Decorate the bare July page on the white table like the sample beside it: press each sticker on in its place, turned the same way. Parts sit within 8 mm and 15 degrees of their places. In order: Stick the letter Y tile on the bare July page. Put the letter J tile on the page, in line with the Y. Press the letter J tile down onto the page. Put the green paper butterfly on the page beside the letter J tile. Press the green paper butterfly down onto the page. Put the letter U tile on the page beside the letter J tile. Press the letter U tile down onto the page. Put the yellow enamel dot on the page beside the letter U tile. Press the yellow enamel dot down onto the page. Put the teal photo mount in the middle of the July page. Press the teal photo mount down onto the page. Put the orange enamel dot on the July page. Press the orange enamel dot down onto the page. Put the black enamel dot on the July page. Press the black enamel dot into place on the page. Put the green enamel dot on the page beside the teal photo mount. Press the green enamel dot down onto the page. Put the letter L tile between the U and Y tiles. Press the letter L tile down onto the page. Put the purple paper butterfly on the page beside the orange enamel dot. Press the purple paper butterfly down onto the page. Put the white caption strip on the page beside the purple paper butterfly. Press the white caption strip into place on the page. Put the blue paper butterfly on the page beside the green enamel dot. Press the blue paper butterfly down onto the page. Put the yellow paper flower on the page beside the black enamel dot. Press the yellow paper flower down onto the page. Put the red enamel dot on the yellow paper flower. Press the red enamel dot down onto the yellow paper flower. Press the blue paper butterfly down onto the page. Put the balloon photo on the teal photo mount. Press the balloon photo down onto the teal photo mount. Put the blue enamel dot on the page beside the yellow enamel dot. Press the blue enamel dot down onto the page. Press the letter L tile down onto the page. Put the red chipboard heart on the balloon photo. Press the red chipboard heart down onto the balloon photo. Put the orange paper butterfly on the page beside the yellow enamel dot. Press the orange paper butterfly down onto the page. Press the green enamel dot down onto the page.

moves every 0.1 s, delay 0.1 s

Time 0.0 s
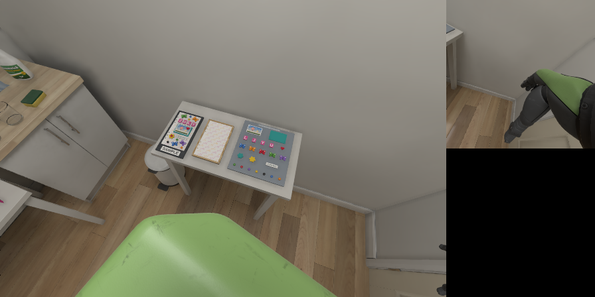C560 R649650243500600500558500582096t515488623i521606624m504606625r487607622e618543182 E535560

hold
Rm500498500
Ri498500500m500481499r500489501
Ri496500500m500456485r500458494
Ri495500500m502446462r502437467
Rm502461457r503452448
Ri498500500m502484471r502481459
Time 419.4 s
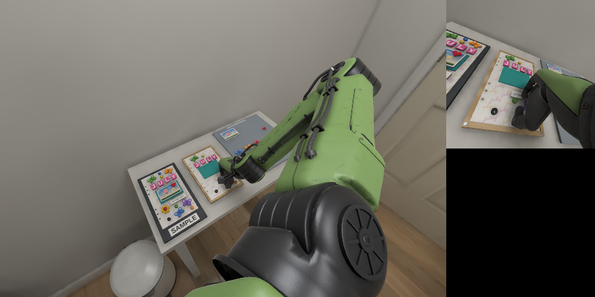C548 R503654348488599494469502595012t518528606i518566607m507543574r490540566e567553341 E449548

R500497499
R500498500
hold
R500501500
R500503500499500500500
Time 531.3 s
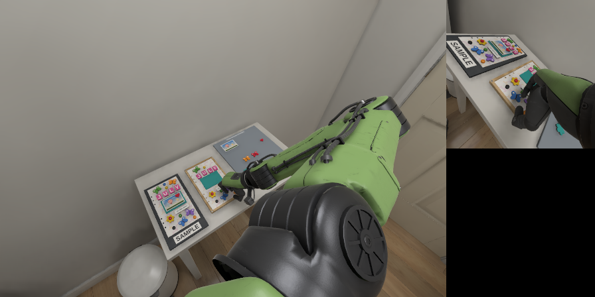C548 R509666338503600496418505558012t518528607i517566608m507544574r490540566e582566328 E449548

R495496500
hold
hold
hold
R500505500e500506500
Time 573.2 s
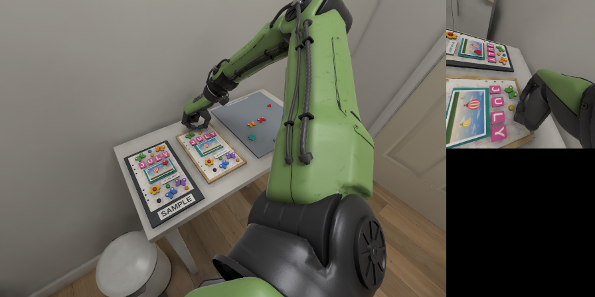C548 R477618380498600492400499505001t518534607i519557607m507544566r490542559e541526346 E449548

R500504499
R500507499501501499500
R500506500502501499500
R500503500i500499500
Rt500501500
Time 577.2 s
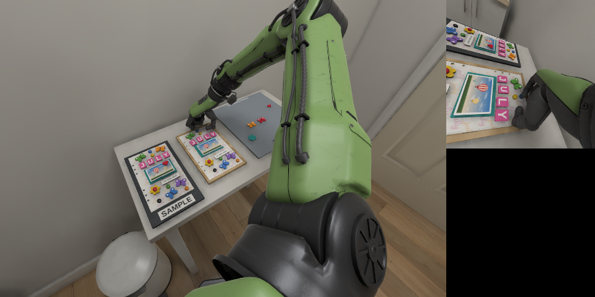C548 R482621381502600493400502492012t518528607i517565608m507543574r490540566e541527346 E449548

hold
hold
R499500500i500500499
R499502499501501499500
hold
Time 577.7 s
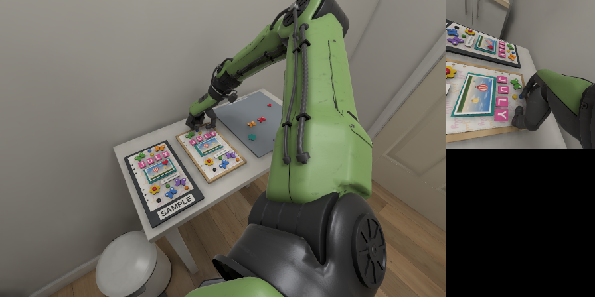C548 R482620381501600492400501491012t518528607i517566608m507543574r490540566e541527346 E449548

R500501500
R500499500
R500498500499499501500
R500498500
R500499500500500500500
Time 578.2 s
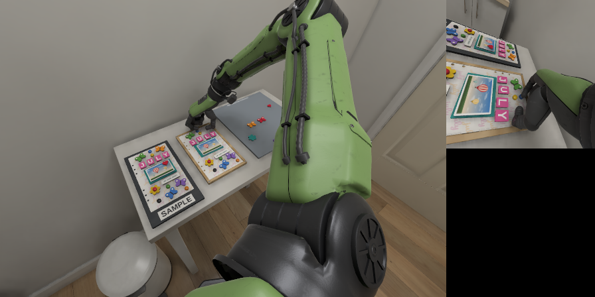C548 R482620381502600492400501492012t518528607i518566607m507543574r490540566e541527346 E449548

R500500500
R500503500501501499500
hold
hold
R501499499500500500500
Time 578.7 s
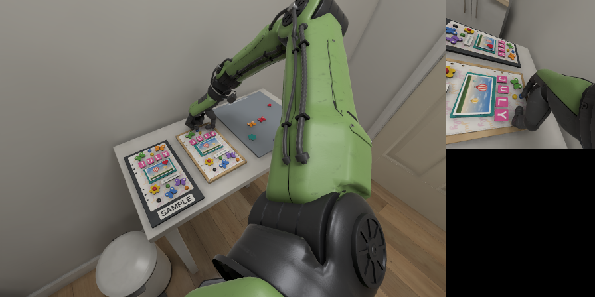C548 R482620381502600492400501492012t518528607i518566607m507543574r490540566e541527346 E449548

R501497499
R500498499500499501500
hold
R499501500500500499500
R500503501
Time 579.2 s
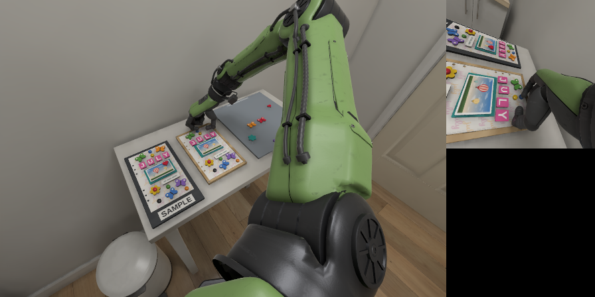C548 R482620381501600493400501491012t518528607i518566607m507543574r490540566e541527346 E449548

hold
hold
R500499500
R499497500499500501500
R499497500
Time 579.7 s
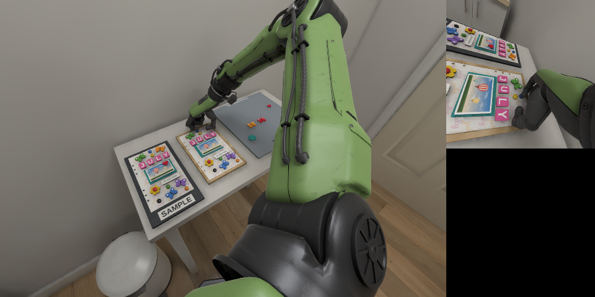C548 R482620381502600492400501492012t518528607i517566607m507543574r490540566e541527346 E449548

R499498500
R492499498501502499500
R486500497502503498500
R489502498502503498500
R496504499502502499500
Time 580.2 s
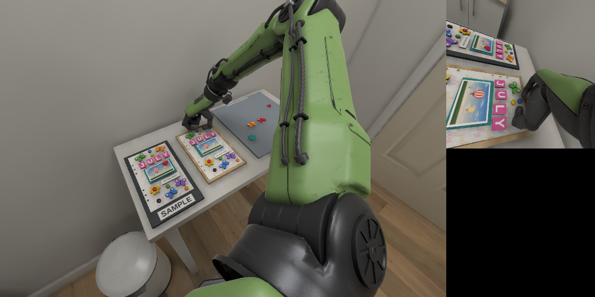C548 R479619380503600494400503495012t518528607i517566607m507543574r490540566e539525346 E449548

R501504500
R502503500
R502502500
R502501500
hold
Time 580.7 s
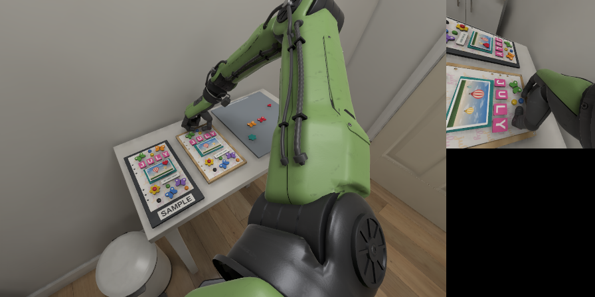C548 R479621380504600495400503496012t518528607i517566607m507543574r490540566e538526346 E449548

hold
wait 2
R501499499
hold
hold
R500501500499499500500
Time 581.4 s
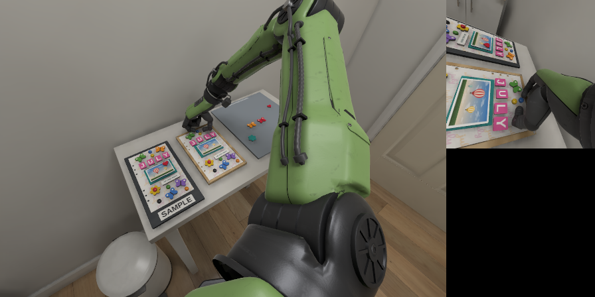C548 R479622380504600495400503496012t518528607i517566607m507543574r490540566e538526346 E449548

hold
R499500501500500500500
R500499500
hold
hold
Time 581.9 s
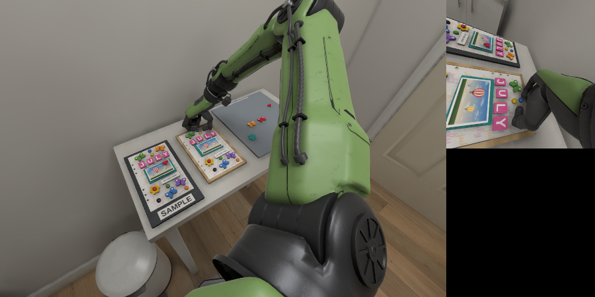C548 R479621380504600494400503495012t518528607i517566608m507543574r490540566e538526346 E449548

hold
hold
R501500500500500500500
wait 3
R499500499
R498499499
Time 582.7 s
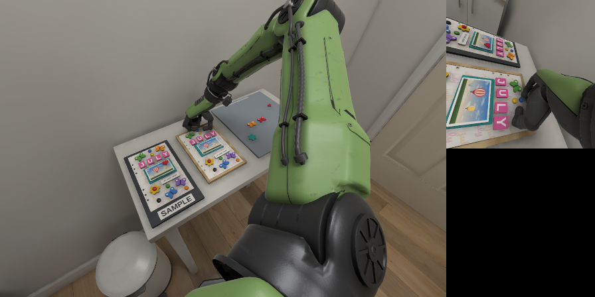C548 R480621380503600494400503495012t518528607i517566608m507543574r490540566e539526346 E449548

hold
hold
R501500500
R502500500
hold
hold
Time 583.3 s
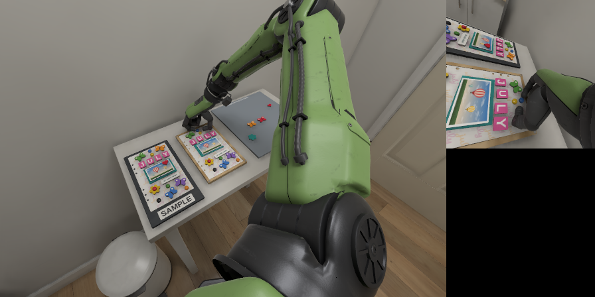C548 R480621380503600494400503495012t518528607i517566608m507543574r490540566e539526346 E449548

R500500500
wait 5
R501500500
hold
hold
R501500499500500500500
Ri500499500
hold
R500500500
R499499500
R497499499
R497497499
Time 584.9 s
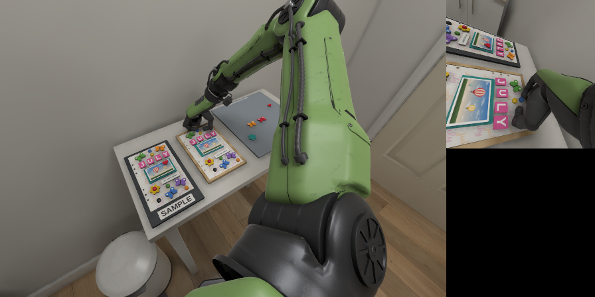C548 R480621380503600494400503495012t518527607i517566608m507543574r490540566e539526346 E449548

R498496500
hold
R500498500
hold
hold
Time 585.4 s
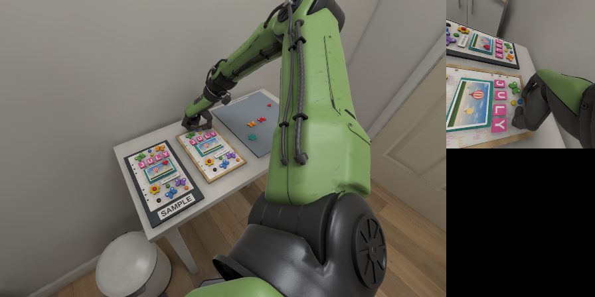C548 R479620380503600494400503495012t518527607i517566608m507543574r490540566e538525346 E449548

hold
R500496500e501495500
R500488500e501488500
R500480499e501481500
R501475499e501478500
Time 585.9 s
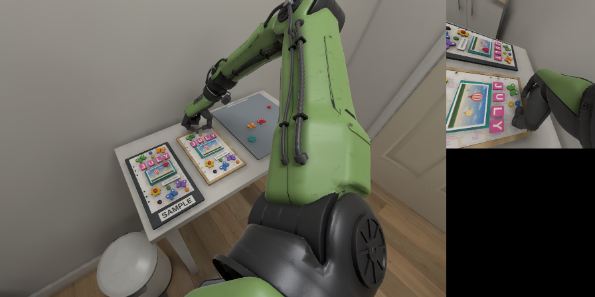C548 R479620380503600494400503495012t518527607i517566608m507543574r490540566e538526346 E449548

R501473499e501477500
R501474499e501477500
R500476499e501478500
R501477499e501478500
R501479499e500479500
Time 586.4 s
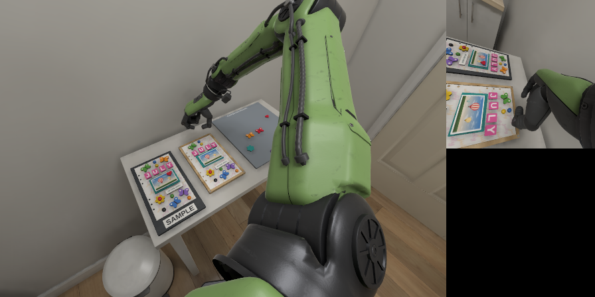C548 R479619381503600493400502495012t518527607i517566608m507543574r490540566e539526346 E449548

R501485499e500481501
R500493499
hold
hold
hold
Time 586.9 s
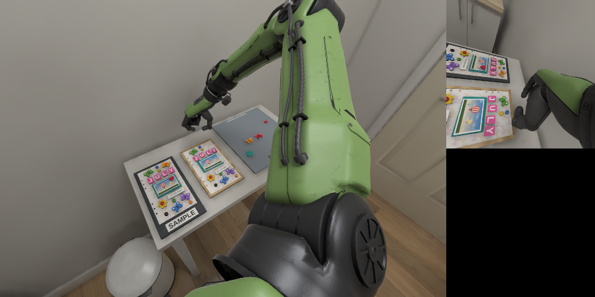C548 R479620380503600494400503495012t518527607i517566608m507543574r490540566e538525346 E449548

R500499500
R500499499
R503498498498500502500
R506498497496500503500
R512507494495500503500
R517519490495502502500
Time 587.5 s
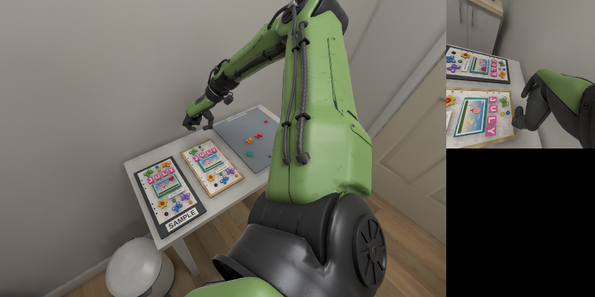C548 R481620379500600490400500495012t518527607i517566608m507543574r490540566e542528346 E449548

R519529488496503501500
R518533488498504500500
R515532489500504498500
R512527492502504497500
R508520494502503497500
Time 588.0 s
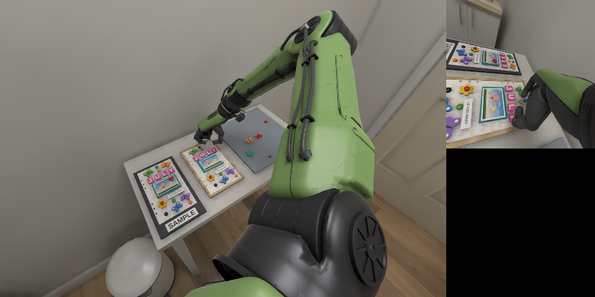C548 R490636373500599486400500502012t518527607i517566608m507543574r490540566e549537346 E449548

R505512496502502498500
R502508498503500499500
R500505500503500499500
R500503500502500499500
R500502500
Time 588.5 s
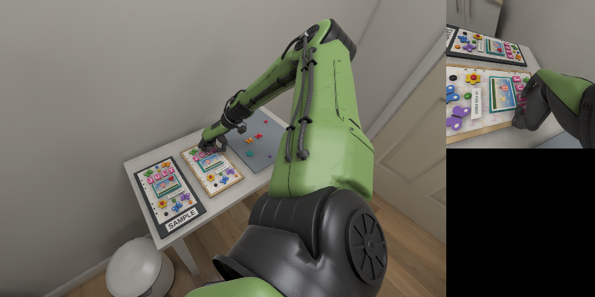C548 R492641372502600490400503504012t518527607i517566608m507543574r490540566e550538347 E449548

hold
R499500500500501500500
hold
hold
R500501500501500499500
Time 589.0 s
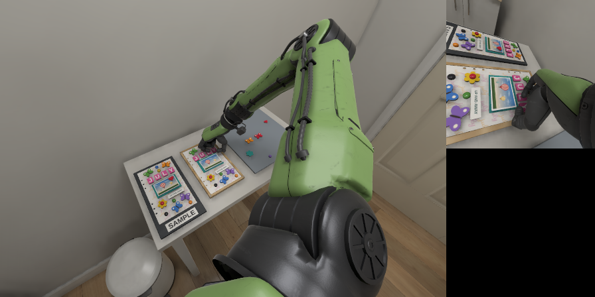C548 R492642372503600491400503505012t518527607i517566608m507543574r490540566e549538347 E449548

R500501501501500498500
R499502500
R499502500500500498500
hold
hold
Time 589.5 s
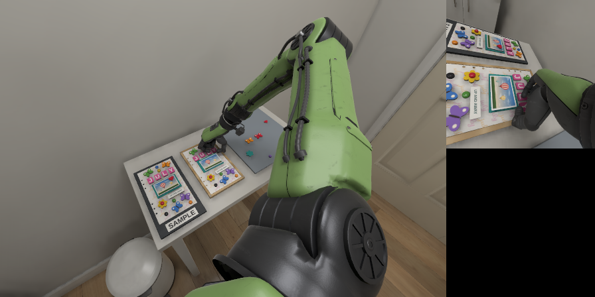C548 R492643372506600492400506505012t518527607i517566607m507543574r490540566e547537347 E449548

hold
R500499500
R500499500500500501500
R500500500
R500501500500500499500
hold
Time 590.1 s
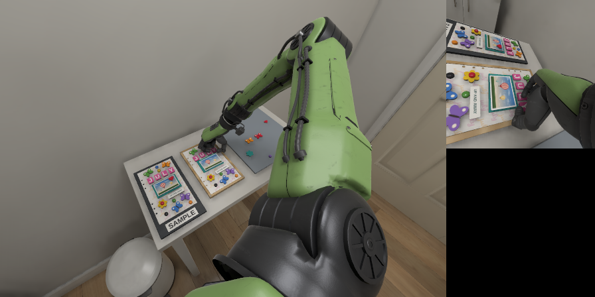C548 R492643372505600492400506505012t518527607i517566608m507543574r490540566e547537347 E449548

hold
hold
Ri500501501
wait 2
R500499500500500501500
R500500499
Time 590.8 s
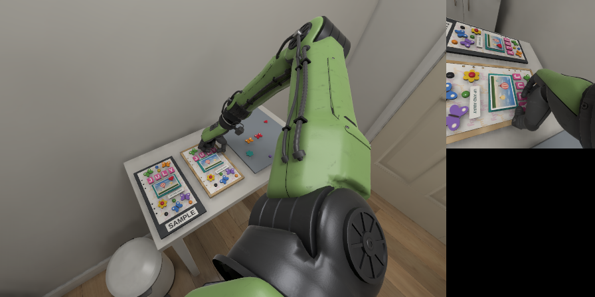C548 R492642373506600492400506505012t518528607i518566608m507543574r490540566e547537347 E449548

R500502499501500499500
hold
hold
hold
R500499500499500501500i499501501
